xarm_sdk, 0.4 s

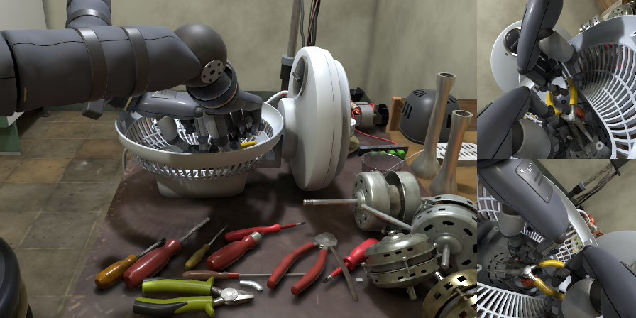R 678 0 73, 19 2 -98, 23 97 7, 4, tips 15 34 124, 15 63 125, 6 44 69, -10 41 61, -22 41 55. L 627 51 50, 39 5 -92, -92 1 -39, 0, tips 14 -40 122, 23 -48 125, 6 -57 125, -10 -41 60, -22 -40 54. Camera 666 -646 396, 3 89 -45, 100 -2 2
right.set_servo_cartesian([678.2, 0.1, 72.8, 175.9, 10.3, 165.7])
right.set_gripper_position(38)
right.move_thumb(15.0, 34.3, 123.6)
right.move_index(15.3, 63.1, 125.3)
right.move_middle(6.4, 44.0, 68.7)
right.move_ring(-9.8, 41.0, 60.7)
right.move_little(-21.7, 40.5, 54.8)
left.set_servo_cartesian([626.9, 51.1, 49.8, -156.9, 2.8, -89.4])
left.set_gripper_position(0)
left.move_thumb(14.0, -39.7, 122.5)
left.move_index(22.8, -47.9, 124.6)
left.move_middle(6.0, -57.3, 125.1)
left.move_ring(-9.5, -40.9, 60.4)
left.move_little(-21.5, -40.3, 54.3)

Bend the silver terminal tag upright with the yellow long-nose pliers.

right.set_servo_cartesian([680.9, -0.4, 66.0, 176.0, 10.1, 165.7])
right.set_gripper_position(105)
right.move_thumb(14.9, 26.3, 125.8)
right.move_index(15.3, 62.6, 125.8)
right.move_middle(6.3, 44.0, 68.6)
right.move_ring(-9.9, 41.1, 60.6)
right.move_little(-21.4, 40.5, 54.6)
left.set_servo_cartesian([625.7, 53.2, 35.7, -158.1, 2.9, -89.4])
left.move_thumb(16.0, -41.5, 122.3)
left.move_index(22.3, -46.2, 123.9)
left.move_middle(5.7, -50.9, 123.7)
left.move_ring(-9.6, -41.0, 60.3)
left.move_little(-21.4, -40.3, 54.2)
